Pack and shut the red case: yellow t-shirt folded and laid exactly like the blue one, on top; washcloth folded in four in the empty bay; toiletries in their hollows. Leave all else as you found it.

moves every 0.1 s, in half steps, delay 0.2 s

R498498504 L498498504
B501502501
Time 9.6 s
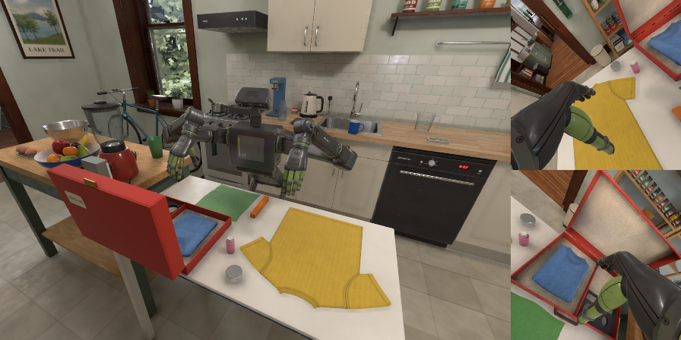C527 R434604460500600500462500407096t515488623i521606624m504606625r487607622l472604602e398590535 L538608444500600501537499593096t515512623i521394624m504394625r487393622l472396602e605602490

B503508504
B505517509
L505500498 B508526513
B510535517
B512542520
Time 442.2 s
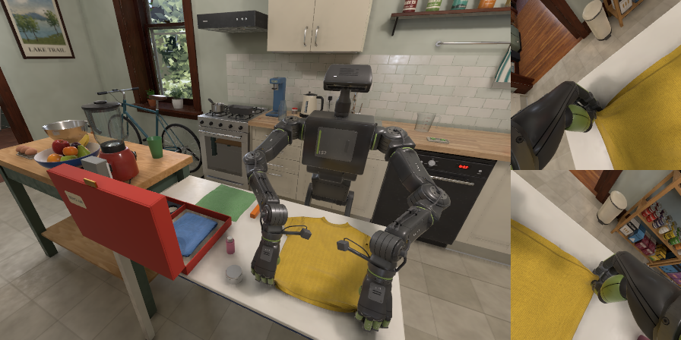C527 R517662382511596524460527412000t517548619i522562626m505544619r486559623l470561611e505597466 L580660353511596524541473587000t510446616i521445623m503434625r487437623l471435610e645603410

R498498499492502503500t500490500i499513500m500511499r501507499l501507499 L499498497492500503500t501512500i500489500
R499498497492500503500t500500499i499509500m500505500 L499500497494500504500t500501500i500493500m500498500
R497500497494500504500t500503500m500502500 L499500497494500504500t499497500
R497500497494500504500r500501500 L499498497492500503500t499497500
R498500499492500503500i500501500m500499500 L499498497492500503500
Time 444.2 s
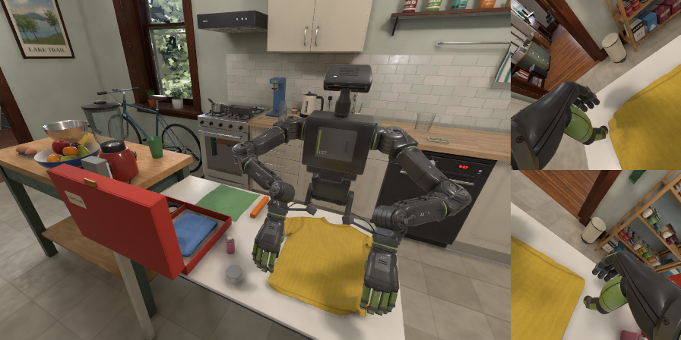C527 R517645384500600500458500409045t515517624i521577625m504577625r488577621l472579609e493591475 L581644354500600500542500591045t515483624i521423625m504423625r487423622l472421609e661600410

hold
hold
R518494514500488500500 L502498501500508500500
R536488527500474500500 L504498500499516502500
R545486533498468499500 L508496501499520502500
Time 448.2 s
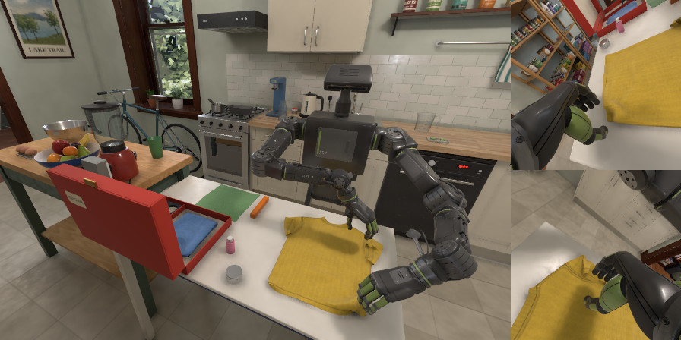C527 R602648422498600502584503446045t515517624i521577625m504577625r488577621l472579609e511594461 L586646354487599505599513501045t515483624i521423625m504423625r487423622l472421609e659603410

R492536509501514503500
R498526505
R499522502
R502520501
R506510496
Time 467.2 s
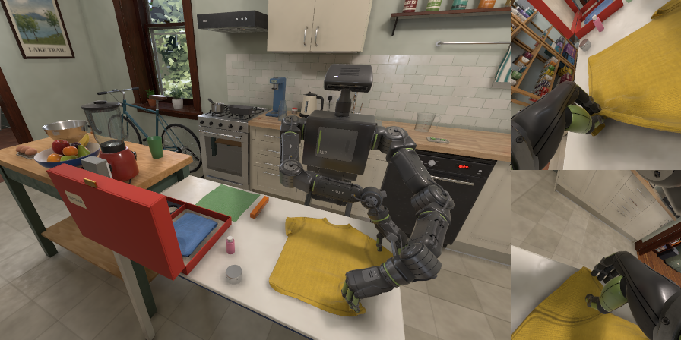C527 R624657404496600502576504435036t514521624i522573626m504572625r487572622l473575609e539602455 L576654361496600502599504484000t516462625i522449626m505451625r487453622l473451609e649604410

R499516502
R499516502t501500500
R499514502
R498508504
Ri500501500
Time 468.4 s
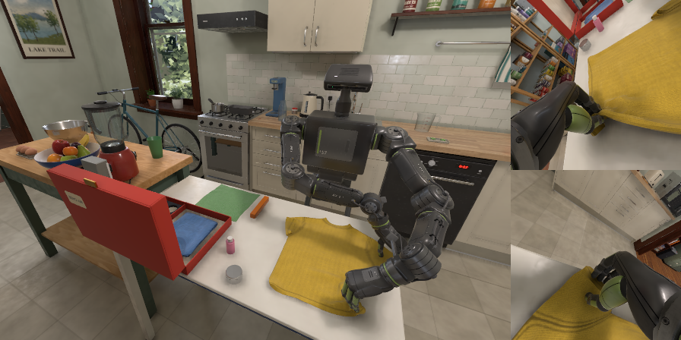C527 R625662403497600501575502434029t515525625i521568625m504569625r487568622l473571609e541605456 L576654361496600502599504484000t516462625i522449626m505451625r487453622l473451609e649604410

Rt500505500i500495500m500496500r500494500l500495500
Rt500505500i500495500m500496500r500494500l500495500
Rt500506500i500495500m500496501r500494500l500496500
Rt500506500i500495500m500496501r500494500l500496500
Rt500506499i500495500m500495500r500494500l500496500
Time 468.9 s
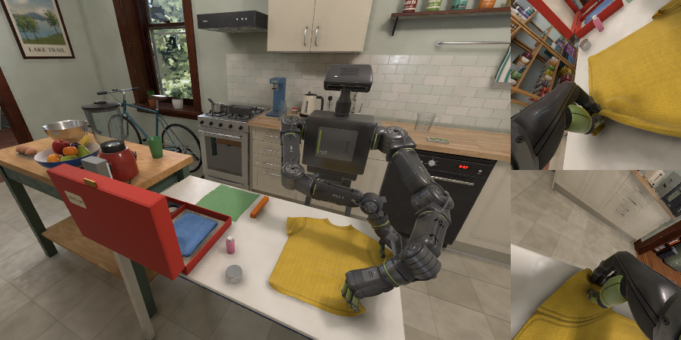C527 R625662403497600501575503434016t515531625i521561625m504563625r487559622l472564609e541605456 L576654361496600502599504484000t516462625i522449626m505451625r487453622l473451609e649604410

Rt500506500i500495500m500495500r500494499l500496500
Rt500506500i500495500m500495500r500494499l500496500
Rt500506500i500495500m500495500r500495500l500495500
Rt500509499i500494499m500494500l500495500
Rt500504498i500493498m500494499l500495500
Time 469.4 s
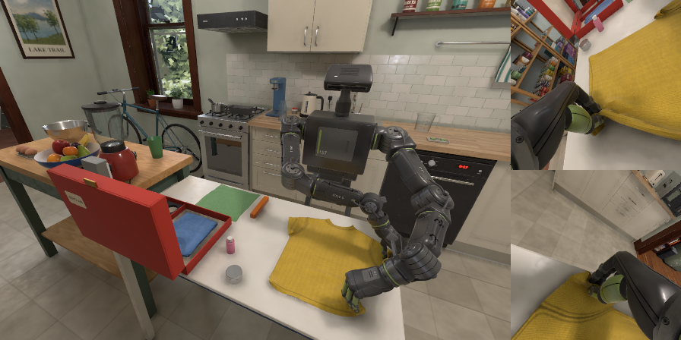C527 R625662403497600501575503434002t515537625i521554626m504556626r487550621l472557609e541605456 L576654361496600502599504484000t516462625i522449626m505451625r487453622l473451609e649604410

Rt500504498i500496498m500493499l501495500
Rt501516495i499491497m500496498
Rt503534486i498483493m501493495
Rt506547474i497475487m501489493l500499500
Rt507549471i496472486m501488493
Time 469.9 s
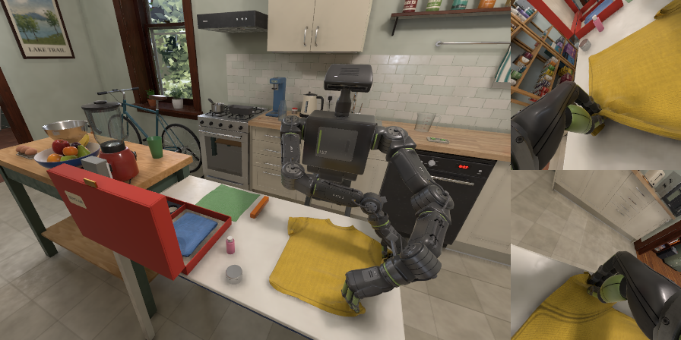C527 R625662403497600501575503434000t515537626i521552626m504550626r487547622l473550609e541605456 L576654361496600502599504484000t516462625i522449626m505451625r487453622l473451609e649604410

Rt507548471
R496502505502500501500
R495502507503500503500m501487493
R494502508i495472485
R494502508501500503500
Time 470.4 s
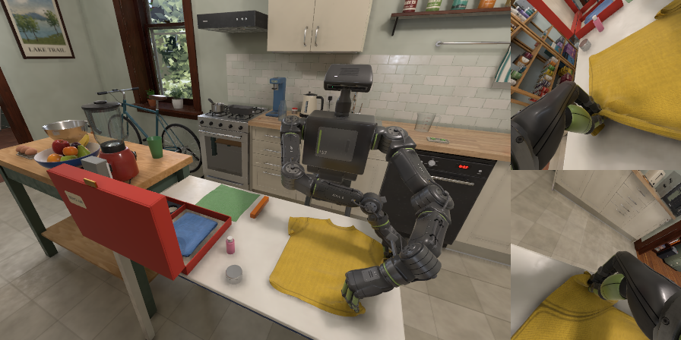C527 R624662403497600501575503434000t515542625i523552626m505551626r487547622l472549609e541605456 L576654361496600502599504484000t516462625i522449626m505451625r487453622l473451609e649604410

R492502509501500503500
R492504509503500503500
R492504508503500503500
R492504508502502505500
R492504508
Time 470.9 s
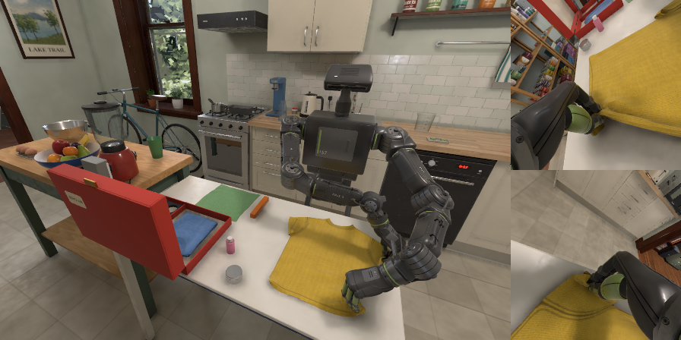C527 R623662405495600503575506435000t515542625i523553626m505552626r487547622l472549609e541605456 L576654361496600502599504484000t516462625i522449626m505451625r487453622l473451609e649604410

R492504508503500503500
R490504509503500503500
R490504507502500505500
R493504506
hold
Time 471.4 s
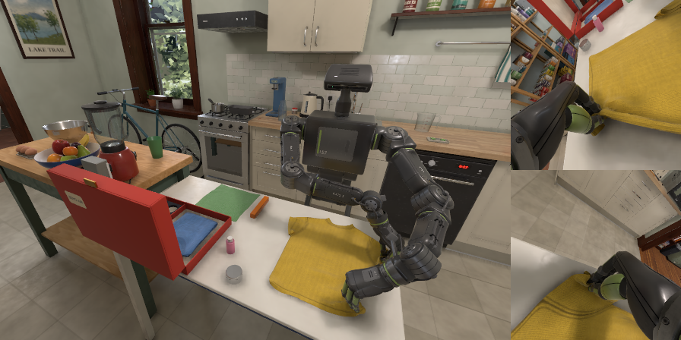C527 R622662406492600504575509434000t515542625i523553626m505552626r487547622l472549609e541604455 L576654361496600502599504484000t516462625i522449626m505451625r487453622l473451609e649604410

hold
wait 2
R496492505501498503500
R496480505501496503500
R495470507498496499500
R492468508498498495500
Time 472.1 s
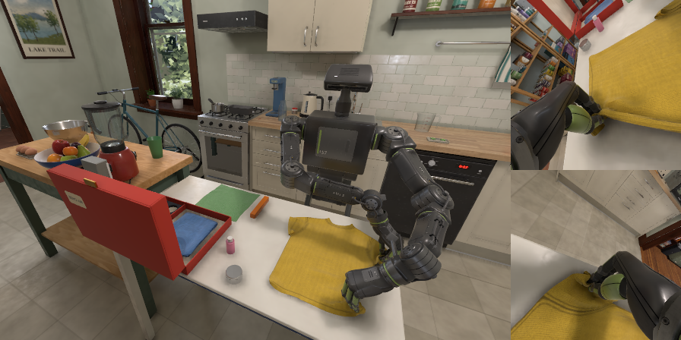C527 R621661406490599505575511435000t515542625i523553627m505552626r487547622l472549609e541603455 L576654361496600502599504484000t516462625i522449626m505451625r487453622l473451609e649604410

R490466509497500492500
R488466508497500492500
R485468509496500494500e473488501
R484470512496500494500e471488502
R481472514497500492500
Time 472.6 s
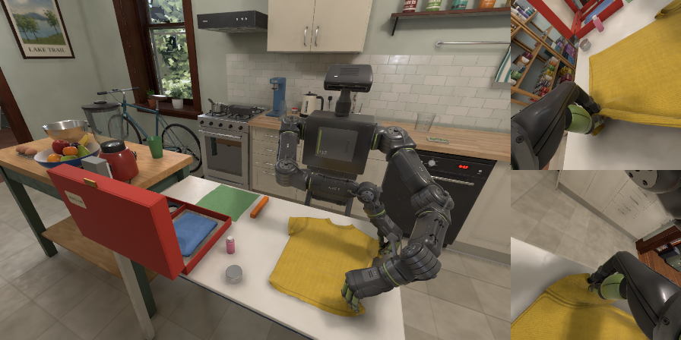C527 R619653407495600503576505436000t515542625i523553626m505552626r487547622l472549609e535601455 L576654361496600502599504484000t516462625i522449626m505451625r487453622l473451609e649604410

R479472513497500492500
R477474514496500494500 L496494505498500499500
R473476517496500494500 L493492506497500497500
R471478516497500492500 L492492508496500494500
R470482518497500492500 L490492509497500492500
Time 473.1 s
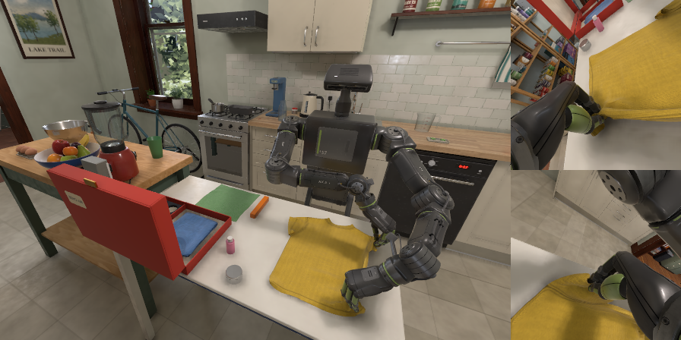C527 R614646410502600499576498436000t515542625i523553626m505552626r487547622l472549609e526599457 L576654361497600501599503484000t516462625i522449626m505451625r487453622l473451609e649604410

R470484519497500492500 L487492510497500492500
R470484519496500494500 L487490510496500494500
R470486519496500494500 L487492510496500494500
R468488519497500492500 L488494508495500491500
R465492520497500492500 L487494510495500491500
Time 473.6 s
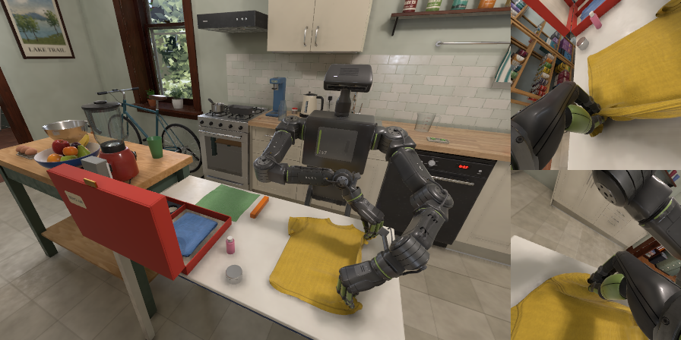C527 R606642414508600495576491436000t515542625i523553626m505552626r487547622l472549609e515600462 L573652362503600498599497484000t516462625i522449626m505451625r487453622l473451609e647602410

R465494520497500492500 L487494510496500494500
R467496521496500494500e459500528 L487496510496500494500
R470498519496500494500 L488498508496500494500
R479498513 L492498508498500495500
hold
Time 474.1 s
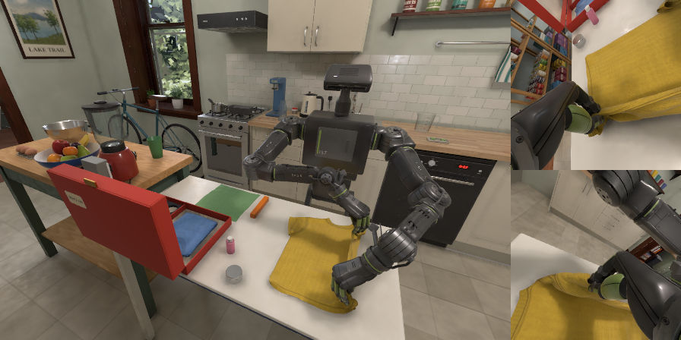C527 R598640419515599492575483436000t515542625i523553626m505552626r487547622l472549609e504602469 L570652364510599495598489484000t516462625i522449626m505451625r487453622l473451609e645601409

hold
L502498501
hold
hold
hold
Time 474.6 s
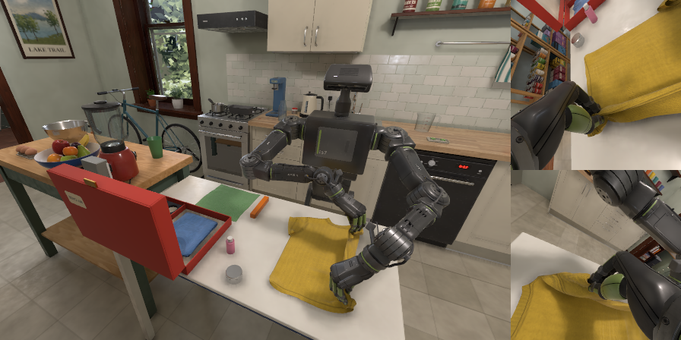C527 R596640419516598492575482436000t515542625i523553626m505552626r487547622l472549609e501602471 L570652364512599494598487485000t516462625i522449626m505451625r487453622l473451609e643601409

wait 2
R487502510497500497500 L495498507497500497500
R473504517496500494500 L490500509496500494500
R464506522495500491500 L484500511496500494500
R465506520495500491500 L485500509496500494500
R468510519497500492500 L487500510495500491500
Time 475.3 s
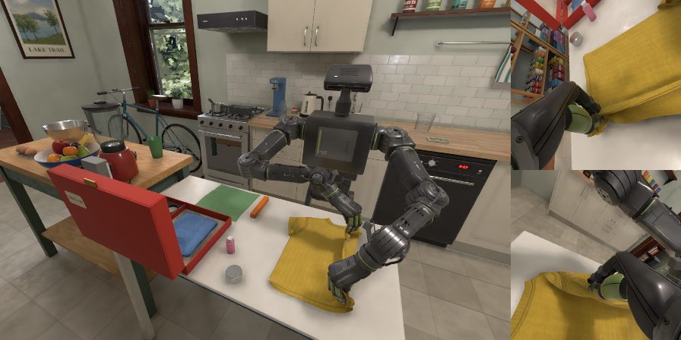C527 R593641421519598490574479436000t515542625i523553626m505552626r487547622l472549609e498603474 L569652365515599493598484485000t516462625i522449626m505451625r487453622l473451609e642600409

R470512518497500492500 L490502509495500491500
R473516517497500492500 L490504509496500494500
R473518517496500494500 L490504507496500494500
R474520515496500494500 L490504507495500491500
R477520514496500494500 L492506508495500491500
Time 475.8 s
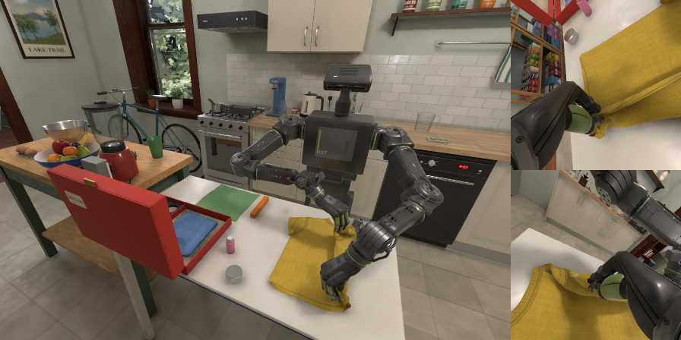C527 R584645426526596487572471437000t515542625i523553626m505552626r487547622l472549609e490607485 L565654367521597489596477486000t516462625i522449626m505451625r487453622l473451609e638600409

R479522513497500492500 L492508508496500494500
R480524511497500492500 L493508506496500494500
R483526510496500494500 L493508506497500492500
R485526509496500494500 L496508505497500492500
R488526508495500491500 L498508505496500494500
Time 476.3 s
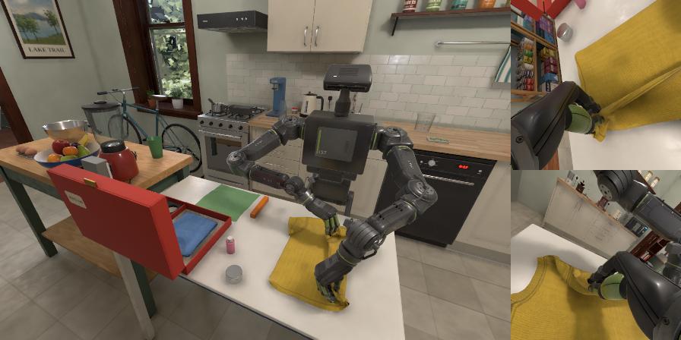C527 R578651429532593484570465438000t515542625i523553626m505552626r487547622l472549609e485610495 L563656368528595486594470486000t516462625i522449626m505451625r487453622l473451609e634599410

R490528507497500492500 L498508505496500494500
R493524506498500495500 L498508504496502494500
R496516505497500497500 L499504502498500495500
R499508502 L501500503499500497500
L501498503
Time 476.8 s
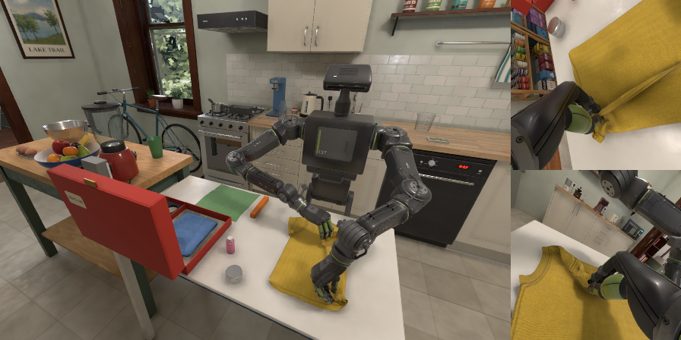C527 R575658430538590481568459440000t515542625i523553626m505552626r487547622l472549609e483611500 L562659368534592483592464487000t516462625i522449626m505451625r487453622l473451609e630599411

hold
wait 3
R504498502
R505498502
hold
hold
